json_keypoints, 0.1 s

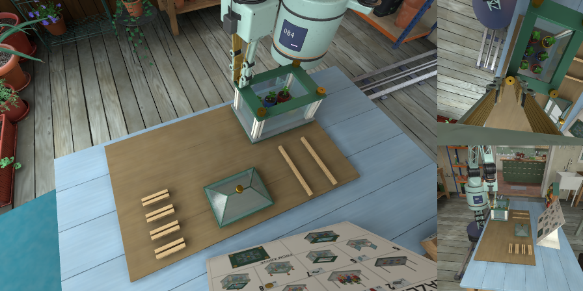R 646 81 179, 1 0 -100, 27 96 0, 26. Base. Camera 1099 393 680, -37 -34 -86, -66 75 -1
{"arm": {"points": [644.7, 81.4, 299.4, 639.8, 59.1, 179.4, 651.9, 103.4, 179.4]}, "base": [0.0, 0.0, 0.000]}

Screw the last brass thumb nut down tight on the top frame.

{"arm": {"points": [645.5, 79.9, 299.4, 634.2, 63.8, 179.4, 657.8, 95.9, 179.4]}, "base": [0.0, 0.1, 0.000]}
